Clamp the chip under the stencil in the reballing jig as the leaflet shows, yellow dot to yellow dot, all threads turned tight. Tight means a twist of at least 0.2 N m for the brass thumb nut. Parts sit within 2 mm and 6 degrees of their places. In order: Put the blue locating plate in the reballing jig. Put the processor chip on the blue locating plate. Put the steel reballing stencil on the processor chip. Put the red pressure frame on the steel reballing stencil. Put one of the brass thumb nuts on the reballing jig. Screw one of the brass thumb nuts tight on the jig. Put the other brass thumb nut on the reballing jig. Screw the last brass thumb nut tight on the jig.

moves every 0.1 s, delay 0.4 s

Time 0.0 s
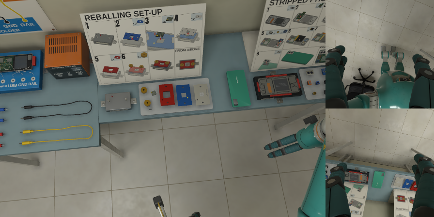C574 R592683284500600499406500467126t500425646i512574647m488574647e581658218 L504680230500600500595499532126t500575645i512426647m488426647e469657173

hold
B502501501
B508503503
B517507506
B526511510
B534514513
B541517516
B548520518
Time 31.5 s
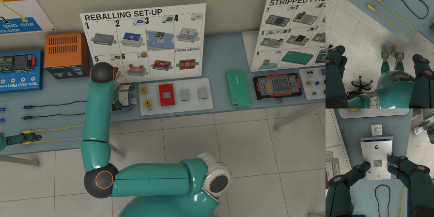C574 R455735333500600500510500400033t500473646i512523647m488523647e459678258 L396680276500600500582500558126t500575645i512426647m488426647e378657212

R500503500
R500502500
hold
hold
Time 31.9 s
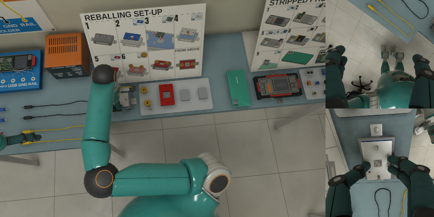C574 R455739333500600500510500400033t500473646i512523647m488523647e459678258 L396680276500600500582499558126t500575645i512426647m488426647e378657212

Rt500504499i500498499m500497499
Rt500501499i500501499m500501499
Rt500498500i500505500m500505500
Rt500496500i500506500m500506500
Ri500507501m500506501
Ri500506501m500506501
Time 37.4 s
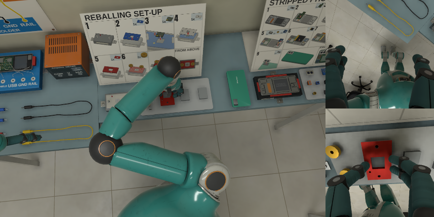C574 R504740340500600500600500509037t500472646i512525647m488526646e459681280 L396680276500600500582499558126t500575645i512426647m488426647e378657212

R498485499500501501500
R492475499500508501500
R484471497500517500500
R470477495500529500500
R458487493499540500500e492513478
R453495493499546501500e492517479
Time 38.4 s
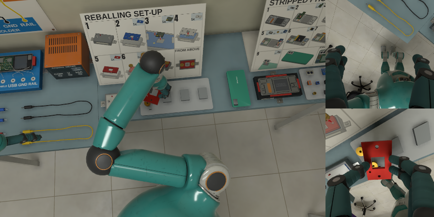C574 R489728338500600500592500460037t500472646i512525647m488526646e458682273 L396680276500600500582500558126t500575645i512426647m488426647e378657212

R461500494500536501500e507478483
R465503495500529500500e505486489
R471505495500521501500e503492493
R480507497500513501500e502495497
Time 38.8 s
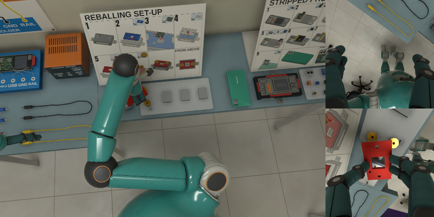C574 R471728336500600500548500412037t500472646i512525647m488526646e456684264 L396680277500600500582500558126t500575645i512426647m488426647e378657212

R490509498e501498498
R496507499e500500499
R499503500
hold
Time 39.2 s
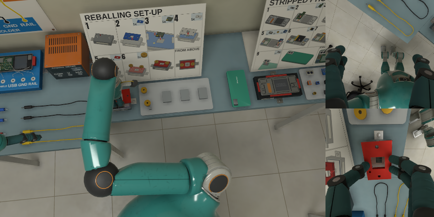C574 R457729333500600500512500401037t500472646i512525647m488526646e459678259 L396680276500600500582500558126t500575645i512426647m488426647e378657212

hold
R500501500500501500500
R500502500
R500505500
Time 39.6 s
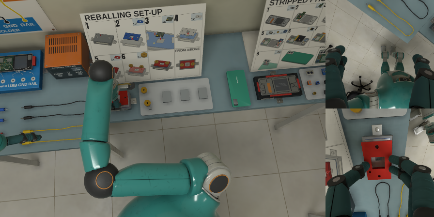C574 R455732333500600500509500400037t500472646i512525647m488526646e459677258 L396680276500600500582500558126t500575645i512426647m488426647e378657212

R501506500e501498500
R501508500e501497500
R500509500e500500500
R500509500e500500500
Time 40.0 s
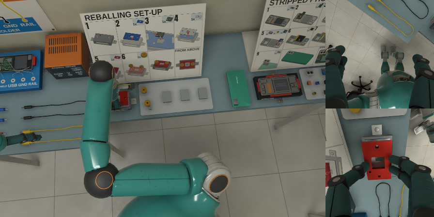C574 R455732333500600500509500400037t500472646i512525647m488526646e459678258 L396680276500600500582500558126t500575645i512426647m488426647e378657212

R500506500
R500502500
hold
R500501500
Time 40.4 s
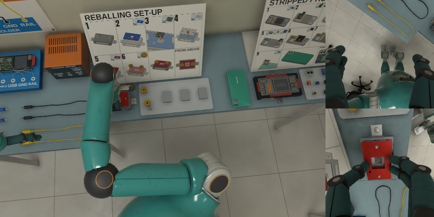C574 R455736333500600500509500400037t500472646i512525647m488526646e459677258 L396680276500600500582499558126t500575645i512426647m488426647e378657212

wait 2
Rt500510497i500492498m500494498
Rt500505499i500497499m500498500
Rt500499500i500503500m500503500
Rt500498500i500505500m500504500
Rt500497500i500505500m500505500
Ri500505500m500503500
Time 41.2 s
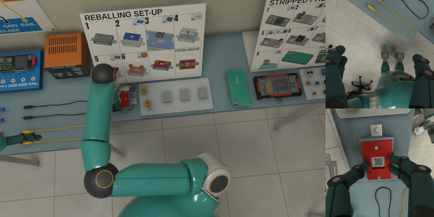C574 R455737333500600500509500400037t500472646i512525647m488525646e459678258 L396680276500600500582500558126t500575645i512426647m488426647e378657212

Ri500502500m500501500
hold
Ri500499500
Rt500499500
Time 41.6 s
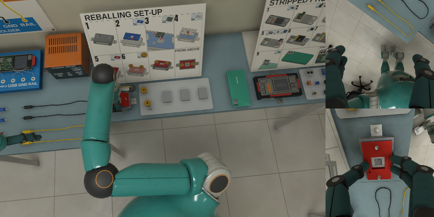C574 R455737333500600500509500400043t500470645i512529647m488529646e459678258 L396680276500600500582500558126t500575645i512426647m488426647e378657212

R500495500
R500488500
R506483503500495500500e500499504
R516481508500487500500e498504509
R523485512500476500500e500499513
R526491513500464500500t500501500e502494515
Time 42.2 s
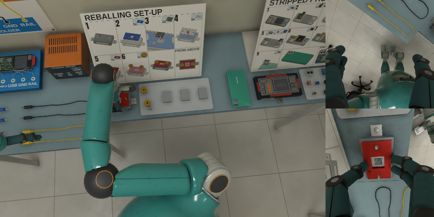C574 R455736333500600500509500400044t500469645i512530647m488530646e459677258 L396680276500600500582500558126t500575645i512426647m488426647e378657212

R526496513500456499500e501497514
R525499513500454499500e502496515
R524502513500454500500e501499516
R523503513501456500500e501500515
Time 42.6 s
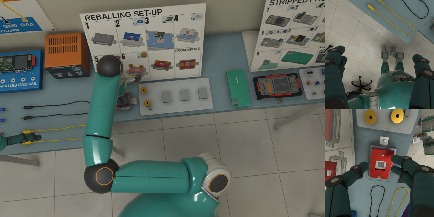C574 R462729337499600500534500406045t500469645i512530647m488530646e459677261 L396680276500600500582499558126t500575645i512426647m488426647e378657212

R522506511501461499500e499505514
R518508509501470499500e499506512
R512511506500479500500
R506512503500488500500
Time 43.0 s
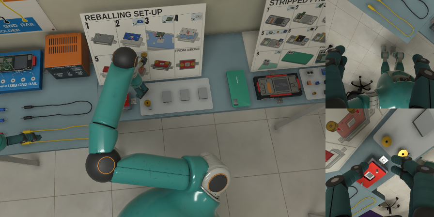C574 R473729342499600500585500448044t500469645i512530647m488530646e460675268 L396680276500600500582499558126t500575645i512426647m488426647e378657212

R502509501500495500500
hold
hold
hold
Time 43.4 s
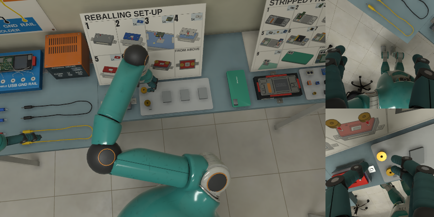C574 R480733346500600500599500485044t500469645i512530647m488530646e459677273 L396680276500600500582499558126t500575645i512426647m488426647e378657212

R500508500t500505500i500495500m500495500
R500516500
R500519500i500495500m500495500
R501517500t500503500i500498500m500498500
R500513500t500506498i500496499m500496499
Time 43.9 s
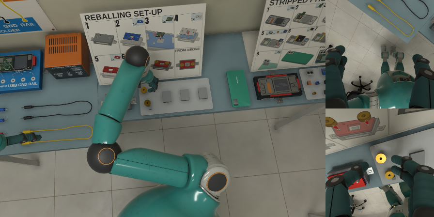C574 R480734346500600500599500487044t500469645i512530647m488530646e459678274 L396680276500600500582499558126t500575645i512426647m488426647e378657212

R500507500t500502500i500499500m500499500
Rt500499500
Rt500497501
hold
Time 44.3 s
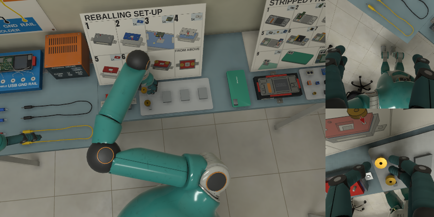C574 R480741346500600500599500487033t500475645i512525646m488525646e458681274 L396680276500600500582500558126t500575645i512426647m488426647e378657212

hold
Rt500504500i500495500m500496500
hold
Rt500505500m500496500
Rt500504500i500495500m500496500
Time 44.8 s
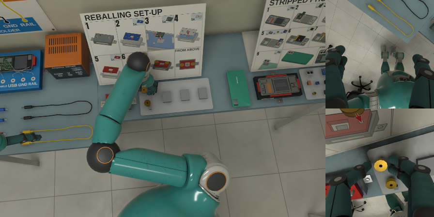C574 R480743346500600500599500487032t500475645i512524646m488524646e458682274 L396680276500600500582500558126t500575645i512426647m488426647e378657212

Rt500504500m500496500
Rt500505500i500495500m500496500
Rt500501500i500499500m500500501
Rt500505498i500496499m500497499
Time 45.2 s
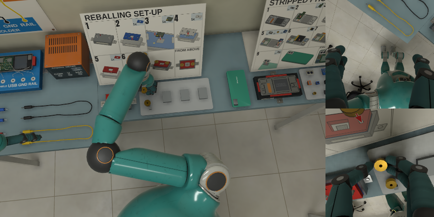C574 R480743346500600500599500487023t500480645i512519646m488520646e458682274 L396680276500600500582500558126t500575645i512426647m488426647e378657212

Rt500510496i500492497m500493497
Rt500513495i500489496m500490496
hold
Rm500490497
hold
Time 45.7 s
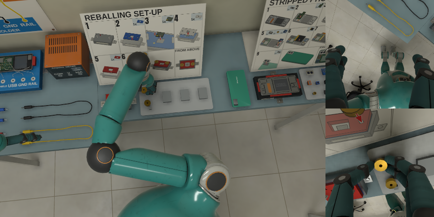C574 R480743346500600500599500487019t500482646i512517647m488518647e458682274 L396680276500600500582499558126t500575645i512426647m488426647e378657212

hold
R500492500
R500483500500498500500
R498473499500490500500
R494467497500480500500
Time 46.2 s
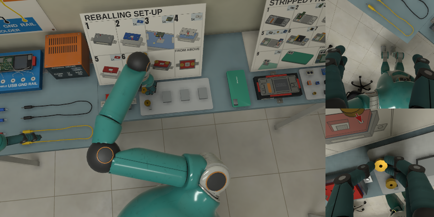C574 R480743346500600500599500487017t500483645i512516647m488517646e458682274 L396680276500600500582500558126t500575645i512426647m488426647e378657212

R482471492501468500500e505483486
R469479487501459500500e500495480
R461489483500454499500e497504480
R460496483500454499500e497506481
